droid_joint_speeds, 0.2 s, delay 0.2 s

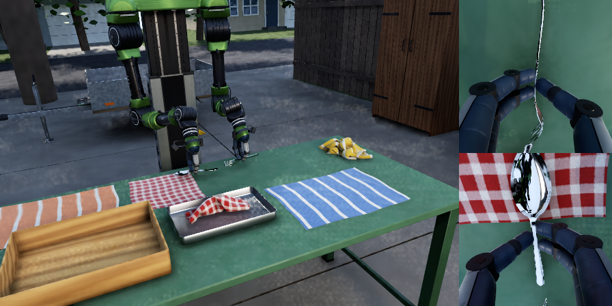R joints -25 1 106 -17 -70 -155, 500 -63 45, 0 0 -100, -100 0 0, 2, tips 0 -11 145, 12 8 146, -12 10 147. L joints -11 -7 114 -15 -70 -157, 474 169 43, 0 0 -100, 98 19 0, 0, tips 0 8 145, 12 -8 146, -12 -7 146. Torso joints 638. Base. Camera 1809 -384 673, -87 32 -39, 37 93 -5

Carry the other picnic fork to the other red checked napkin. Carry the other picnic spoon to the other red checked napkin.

[0.00, 0.00, 0.00, 0.00, 0.00, 0.00, 1.00, 0.000, 0.000, 0.000, 0.000, 0.000, 0.000, 0.000, 0.000, 0.000, 0.00, 0.00, 0.00, 0.00, 0.00, 0.00, 1.00, 0.000, 0.000, 0.000, 0.000, 0.000, 0.000, 0.000, 0.000, 0.000, 0.000, 0.009, -0.225, -0.01]
